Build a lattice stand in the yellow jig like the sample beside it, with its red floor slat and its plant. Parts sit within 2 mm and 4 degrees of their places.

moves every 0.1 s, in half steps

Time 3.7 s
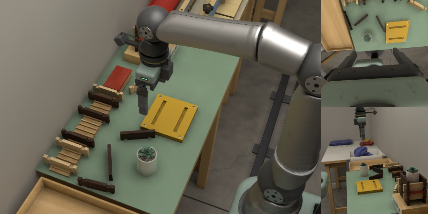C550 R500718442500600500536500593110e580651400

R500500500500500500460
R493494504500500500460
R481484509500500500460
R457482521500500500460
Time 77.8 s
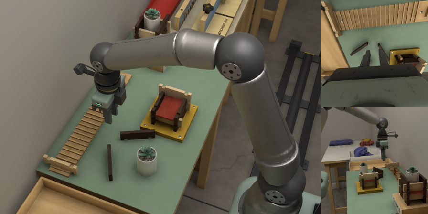C550 R470756455500600500537500593025e544660418

R414502440
R414506440
R414514440
R418526441
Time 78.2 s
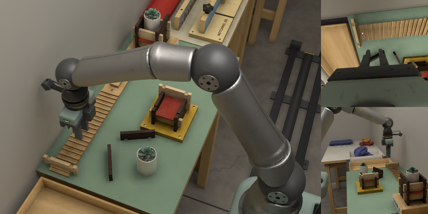C550 R449758440500600499537500593025e531666416

R425538446501498502500
R438544456
R453542467
R469532479
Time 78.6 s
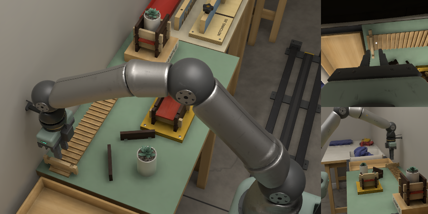C550 R437766431500600500536500593025e520675414

R481522487
R492514494
R499508498
R501502502
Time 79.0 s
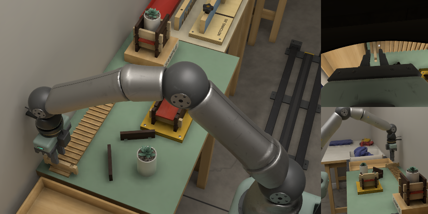C550 R435770429500600500536500593025e517677414

hold
hold
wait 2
R501514502
R501526502
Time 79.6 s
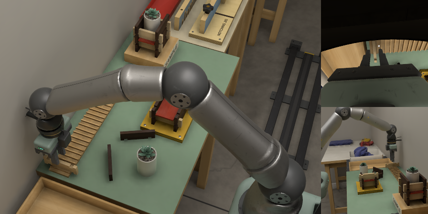C550 R435772430500600500536500593025e517677414

R501536502
R501538502500502500500
R500530500
R500518500500500500500
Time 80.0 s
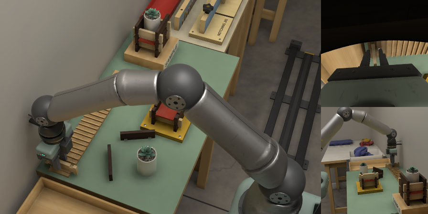C550 R435779430500600500537500593025e515679414

R502508499
hold
hold
R500500500500500500476
hold
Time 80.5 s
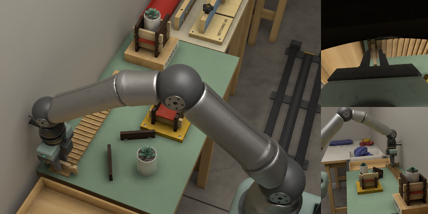C550 R435779430500600500537500593016e514680414

hold
hold
R500490500
R500470500
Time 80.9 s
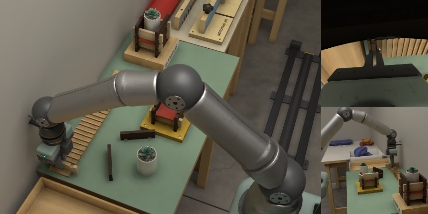C550 R435779430500600500537500593009e515679414

R510446505
R523424514
R545418525
R563426533
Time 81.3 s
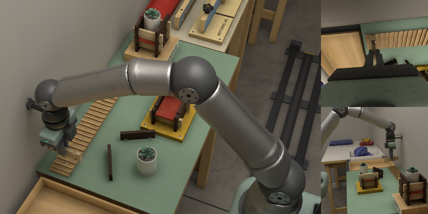C550 R440764433500600500537500593009e523672414

R575442541
R585460546
R591478551
R593490552
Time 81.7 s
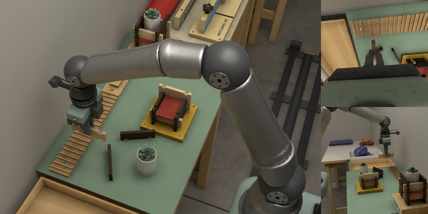C550 R459754443500600500537500593009e538662415

R593498552
R594500551
R594500551
R594500551
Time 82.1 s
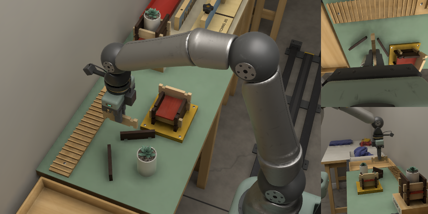C550 R480754454500600500537500593009e552656415

R594500551
R594500551
R589502548
R578508544
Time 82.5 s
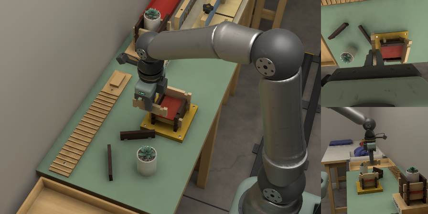C550 R500754465500600500537500593009e562654414

R561512534
R540516521
R520516511
R507512505
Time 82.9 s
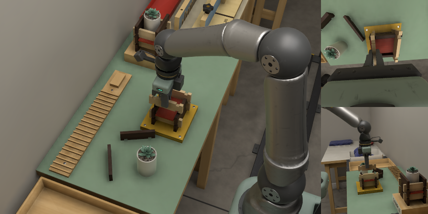C550 R510758471500600500537500593009e564653414

R501508502
R499508498
R499506498
R500504500
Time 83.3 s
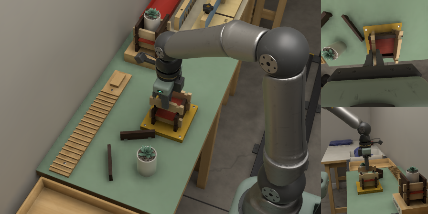C550 R510759471500600500537500593009e564653415

hold
hold
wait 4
R500502500
R499504498
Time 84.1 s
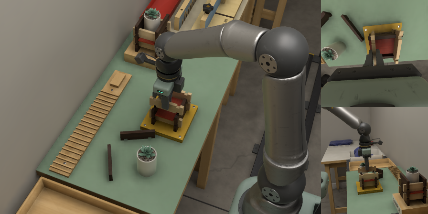C550 R510760471500600500537500593009e564653415

R499506498
R500508500
R500510500
R500510500
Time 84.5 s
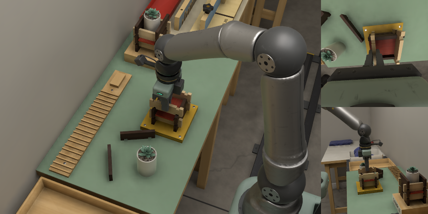C550 R510762470500600500537500593009e563654416

R500508500
R498508501
R500510500
R500510500
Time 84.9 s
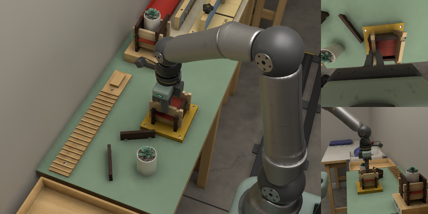C550 R510764471500600500537500593009e562654416

R500508500
hold
hold
R500500500
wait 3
R500500500500500500516
hold
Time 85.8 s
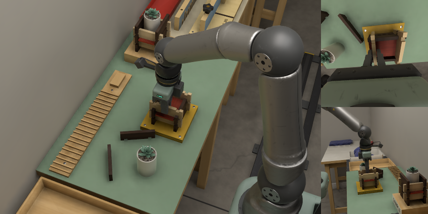C550 R510764471500600500537500593025e562654417

hold
hold
R500494500
R500478500
R488466495500494500500
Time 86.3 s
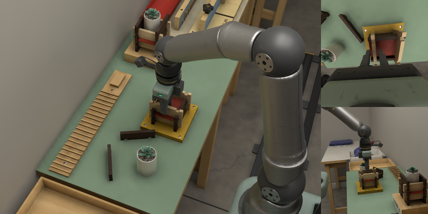C550 R510762471500600500537500593025e563654416

R460466479500478500500
R436480465500464500500
R426510461500458500500
R430540465500458500500
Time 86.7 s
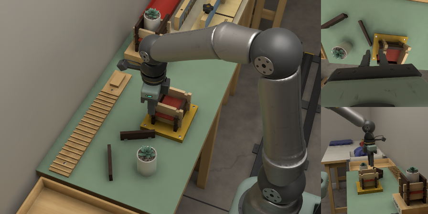C550 R500757465500600500518500598025e559654416

R447556472500462500500
R466554482500470500500
R481542490500480500500
R489528494500488500500
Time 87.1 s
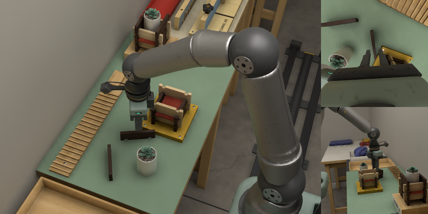C550 R489770460500600500491500600025e550658420

R496516498
R500508500
hold
R500500500
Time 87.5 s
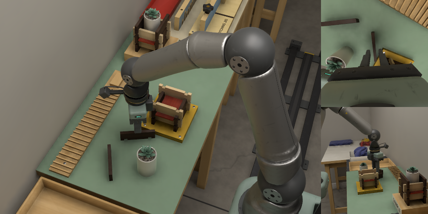C550 R489772459500600500489500599025e549658420

hold
hold
hold
R500514500
R500526500
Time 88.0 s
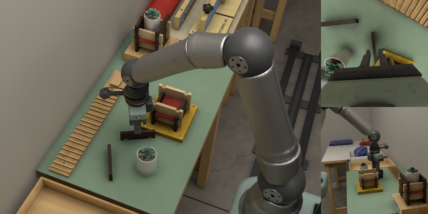C550 R488773459500600500489500599025e548659421

R500536500
R500538500
R500528500
R500516500
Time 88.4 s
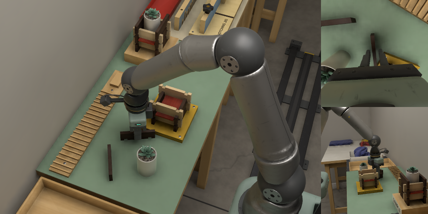C550 R489781459500600500489500599025e545661423

R500508500
hold
hold
R500500500498500501476
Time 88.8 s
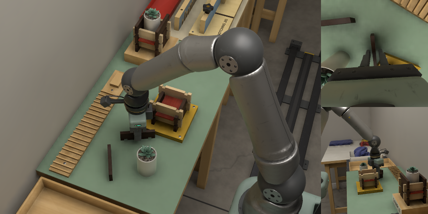C550 R488781459500600500489500599025e544661423

hold
hold
hold
R500496500
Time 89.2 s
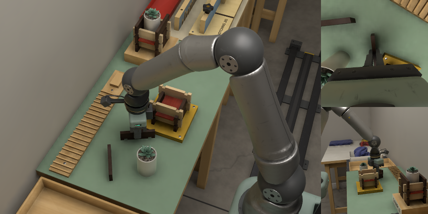C550 R488781459500600500489500599009e544661424

R500482500
R500462500500494500500
R500438500500482500500
R500416500500474500500
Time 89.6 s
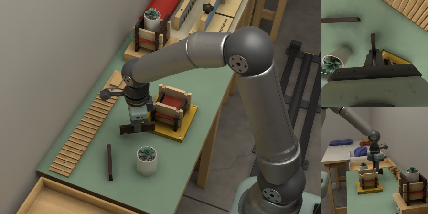C550 R488773459500600500482500598009e549659421

R500404500500468500500
R500402500502466499500
R500400500502464499500
R501400502500464500500
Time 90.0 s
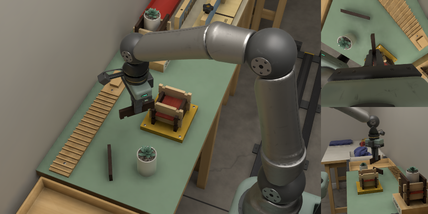C550 R488749459500600500455499589009e558655416

R510402505499466498500
R522410510499466498500
R546434523500466500500
R570464535500466500500
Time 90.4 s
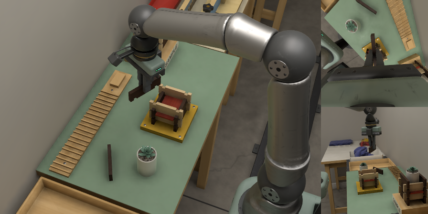C550 R496732463500600500433500574009e566652411

R579504540500464500500
R578538538500464500500
R571558534500466500500
R563566530500466500500
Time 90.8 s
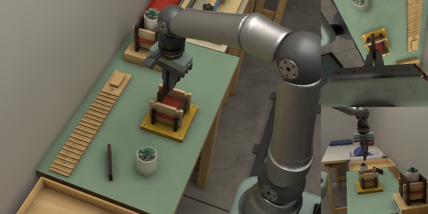C550 R513740471499600500416500554009e572651409

R552564527502468499500
R542556522502474499500
R531542515500482500500
R521528509500490500500
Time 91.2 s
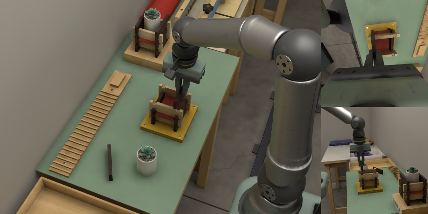C550 R521751476500600500407500538009e571652412

R510518505
R503512500
R500506500
R500504500
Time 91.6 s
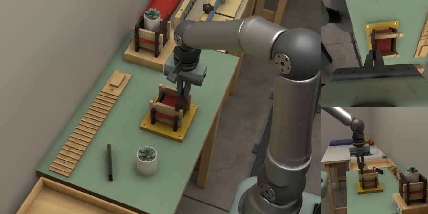C550 R522754476500600500407500537009e571652413

R500504500
R500504500
hold
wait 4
R499502498
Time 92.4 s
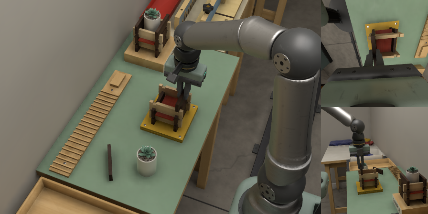C550 R522754476500600500407500537009e571652413

R499504498
R499506498
R500508500
R500508500
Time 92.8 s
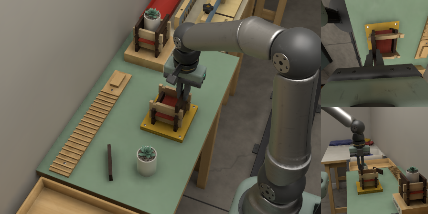C550 R522756476500600500407500537009e570652413

R500508500
R500508500
R500508500
R500508500
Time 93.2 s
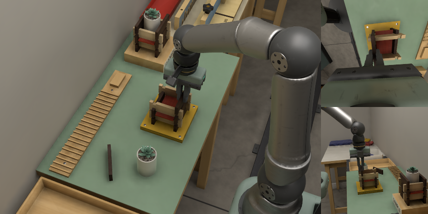C550 R522758476500600500407500537009e570652414

R500510500
R500508500
hold
hold
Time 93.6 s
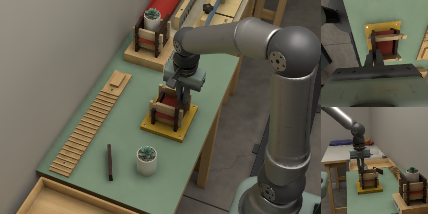C550 R522759476500600500407500537009e569652415

R500500500500498500516
hold
hold
hold
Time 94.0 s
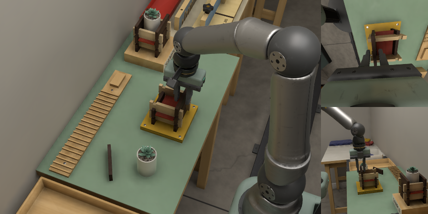C550 R522759476500600500407500536025e569652415

R500490500
R500470500
R481460487500496500500
R450464461500488500500
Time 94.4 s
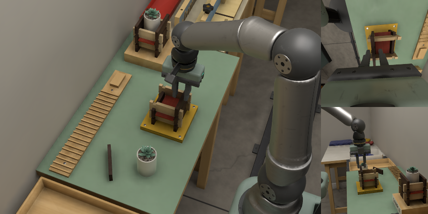C550 R519753473500600500406500534025e571652413

R426478442500482500500
R417492434500480500500
R414502431499478498500
R413504430500478500500
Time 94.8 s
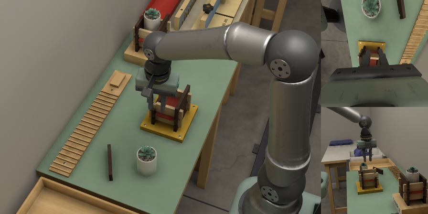C550 R500751459501600500402500519025e567652411

R414512431500478500500
R417526434498478501500
R420542437498478501500
R425552441500478500500
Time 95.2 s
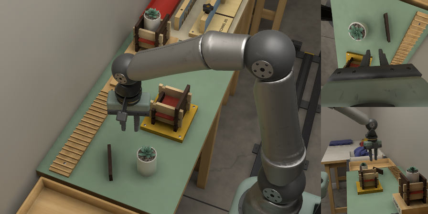C550 R484757446500600500400500504025e557655414

R432558445500480500500
R442556455500482503500
R457546466500486503500
R471534475500490500500
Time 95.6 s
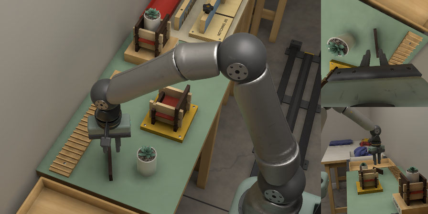C550 R472768436500600500400500490025e545660417

R483522486500494500500
R493512495
R500506500
hold
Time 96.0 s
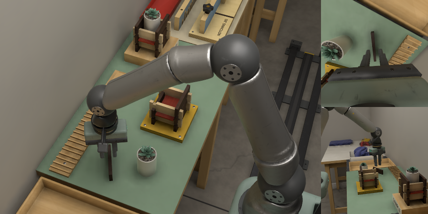C550 R469772434500600500401500488025e542661418

hold
hold
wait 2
R502514499
R502528499
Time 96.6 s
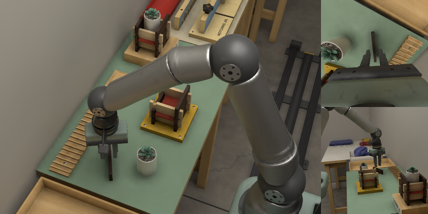C550 R470774434500600500401500488025e541661418

R502536499
R500536500
R500530500
R500518500
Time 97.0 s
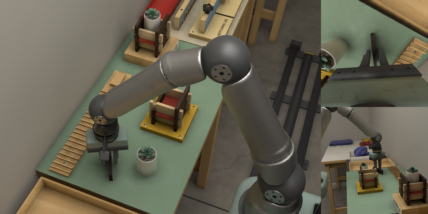C550 R470781434500600500401500488025e537663420

R502508499
hold
hold
R498500501500502500476
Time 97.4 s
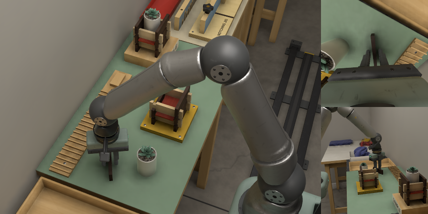C550 R470781433500600500401500488024e537664420

hold
R500500500500500500500
hold
R501496502
R501480502500502500500
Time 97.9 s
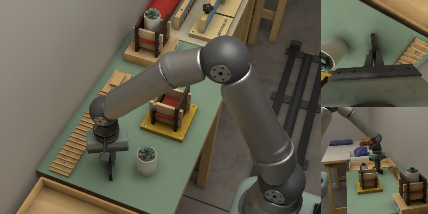C550 R470781434500600500401500488009e537664420

R504460505500504500500
R514438519500510500500
R527422537500516500500
R537418552500520500500
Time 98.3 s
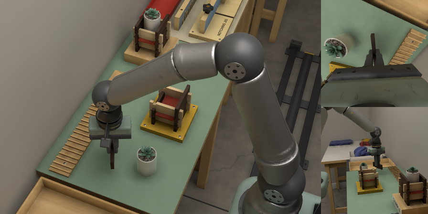C550 R473768438500600500400500496009e546659418

R541424560500522500500
R546432566499522498500
R551440572499520498500
R555456579500520500500
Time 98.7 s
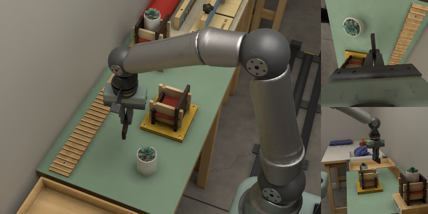C550 R483753452500600500401500512009e556655416

R559470584500522500500
R560486585502522499500
R560498585502520499500
R557506578500518500500
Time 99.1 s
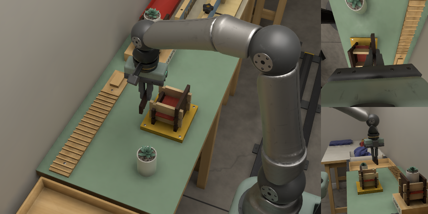C550 R495749469500600500404500526009e561655418

R549510566500516500500
R532514546502512499500
R519518528502508499500
R509516513
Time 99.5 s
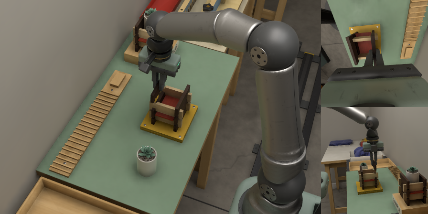C550 R504752482500600500407500537009e560655422

R503510503
R499508498
R499506498
R500504500
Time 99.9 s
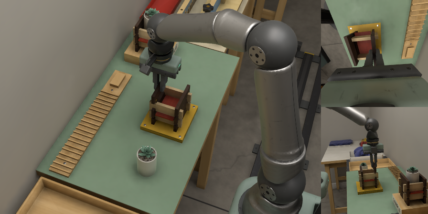C550 R505754483500600500407500537009e560656423

R500504500
hold
hold
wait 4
R500502500
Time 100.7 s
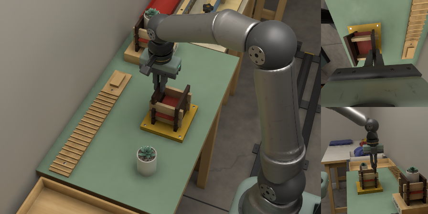C550 R505755483500600500407500537009e560656423

R499506498
R499510498
R500510500
R500508500
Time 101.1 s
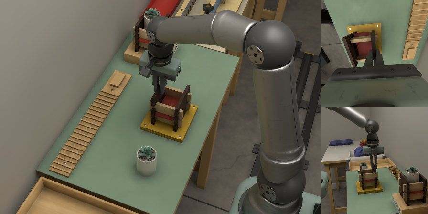C550 R504757482500600500407500537009e559656423

R500508500
R500508500
R500508500
R500510500
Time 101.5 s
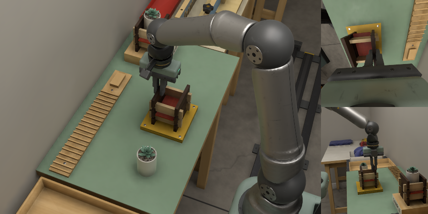C550 R504758482500600500407500537009e559656424

R500508500
hold
hold
R500500500500500500516
